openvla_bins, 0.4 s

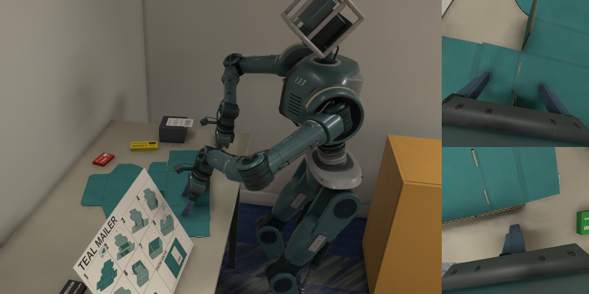R -15 34 1851, -23 82 52, -7 -54 84, 0. L -125 196 1615, -43 80 42, -7 -49 87, 104. Base. Camera 986, 3 -87 -49

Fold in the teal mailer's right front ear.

91 141 131 103 124 123 1 128 128 128 128 128 128 241 128 128 128
